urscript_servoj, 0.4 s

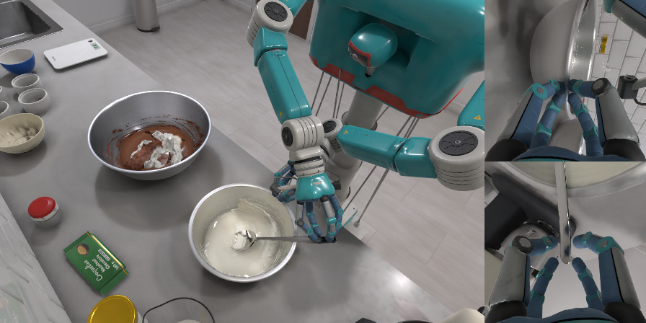R joints 88 4 -96 54 94 -19 -85, 544 196 1041, 33 69 -65, -90 43 0, 30, tips 0 -22 123, 22 0 123, 0 22 123, -22 0 123. L joints 70 21 -102 100 -1 -90 -17, 513 55 995, 93 1 -37, 25 71 66, 7, tips 0 13 122, 7 0 123, 0 -7 123, -13 0 121. Torso joints 591. Camera 900 286 1614, -48 -45 -75, -72 69 4
servoj([1.5295, 0.0660, -1.6706, 0.9473, 1.6374, -0.3336, -1.4789]) # right
rq_move(193) # right
set_thumb([0.000, -0.022, 0.123]) # right
set_index([0.022, 0.000, 0.123]) # right
set_middle([0.000, 0.022, 0.123]) # right
set_ring([-0.022, 0.000, 0.123]) # right
servoj([1.2209, 0.3749, -1.7721, 1.7367, -0.0199, -1.5626, -0.3009]) # left
rq_move(242) # left
set_thumb([0.000, 0.013, 0.122]) # left
set_index([0.007, 0.000, 0.123]) # left
set_middle([0.000, -0.007, 0.123]) # left
set_ring([-0.013, 0.000, 0.121]) # left
set_torso([0.591])

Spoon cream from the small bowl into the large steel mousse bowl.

servoj([1.7086, 0.2104, -1.7507, 1.1953, 1.6077, -0.3514, -1.2303]) # right
rq_move(161) # right
set_thumb([0.000, -0.030, 0.123]) # right
set_index([0.029, 0.000, 0.123]) # right
set_middle([0.000, 0.030, 0.123]) # right
set_ring([-0.029, 0.000, 0.123]) # right
servoj([1.2216, 0.3759, -1.7696, 1.7395, -0.0170, -1.5641, -0.3048]) # left
rq_move(255) # left
set_thumb([0.001, 0.011, 0.121]) # left
set_index([0.001, -0.002, 0.120]) # left
set_middle([0.002, -0.002, 0.120]) # left
set_ring([-0.010, -0.002, 0.120]) # left
